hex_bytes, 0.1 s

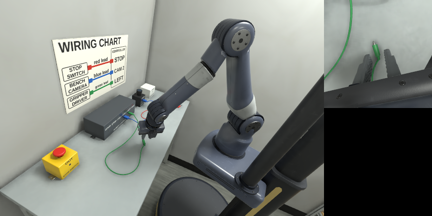R 20 517 540, -11 94 32, 95 0 31, 26. Base. Camera 576, 10 53 84, 98 -18 0

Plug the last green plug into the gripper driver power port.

7E27EE8818078027E7C29800800800
